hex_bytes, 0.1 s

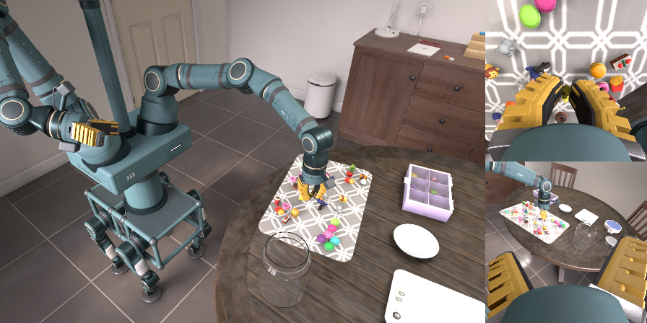R -300 409 615, 97 24 0, 10 -40 -91, 87. L 214 711 726, 3 100 -8, -98 1 -18, 11. Camera 784, 0 62 78, 100 0 0

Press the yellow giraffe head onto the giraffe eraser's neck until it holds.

80080080080080080000A7918237F27D58059B4E5B
